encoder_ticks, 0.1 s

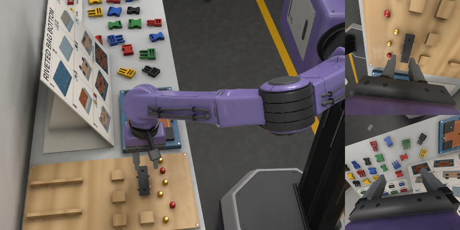R joints 141 12 12 71 7 -86 32, 598 -266 1104, 0 0 -100, 0 100 0, 94. L joints 115 46 45 93 87 75 109, 538 280 911, 0 -1 -100, 100 7 0, 36. Torso joints 771. Base. Camera 510 1043 1848, -3 -70 -71, -100 4 1
3651,2184,2184,2858,2131,1074,2417,94,3355,2566,2562,3105,3038,2905,3289,36,771,0,0,2048

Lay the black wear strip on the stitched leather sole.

3650,2184,2184,2857,2131,1074,2416,94,3339,2571,2557,3072,3041,2898,3258,36,771,0,0,2048
